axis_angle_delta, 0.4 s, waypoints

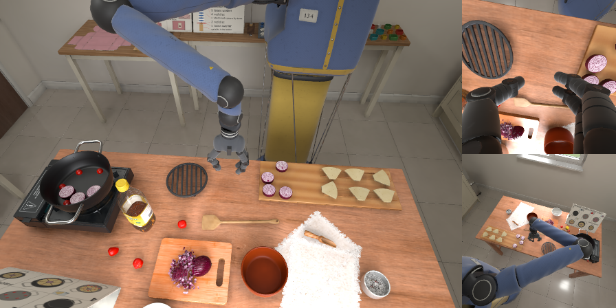R 608 -290 138, 5 -5 -100, -17 98 -6, 55, tips 0 -39 177, 15 38 178, -15 39 178. Base. Camera 1222 -150 970, -63 -13 -77, -17 98 -3

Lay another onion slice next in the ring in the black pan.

position: -5.0 15.1 -4.9; rotation: 0.28 0.17 -0.94 9.7; gripper: 5.5; thumb: 0.0 0.0 0.0; index: 0.0 0.0 0.0; middle: 0.0 0.0 0.0
base: 0.0 0.0 0.0
